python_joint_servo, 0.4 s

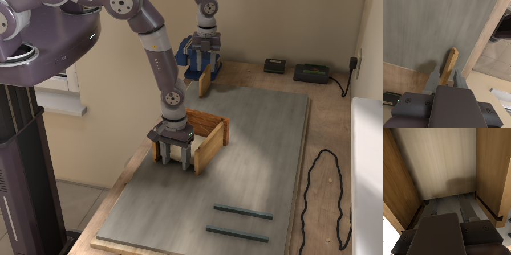R joints -13 60 29 74 -1 16 -64, 459 -94 47, 1 0 -100, 98 -20 1, 54. L joints 25 48 24 87 2 21 -110, 432 362 136, 0 -2 -100, -99 -14 0, 36. Torso joints 934. Base. Camera 798 -1126 846, -23 81 -53, 96 27 -1
right.servo_j([-0.235, 1.054, 0.514, 1.291, -0.022, 0.272, -1.114])
right.gripper.move(0.054)
left.servo_j([0.444, 0.837, 0.416, 1.521, 0.040, 0.375, -1.916])
left.gripper.move(0.036)
torso.move(0.934)
base.move(0.000, 0.000, 0.000)

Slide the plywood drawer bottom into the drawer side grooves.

right.servo_j([-0.235, 1.055, 0.514, 1.290, -0.020, 0.273, -1.117])
left.servo_j([0.481, 0.851, 0.411, 1.500, 0.020, 0.385, -2.085])
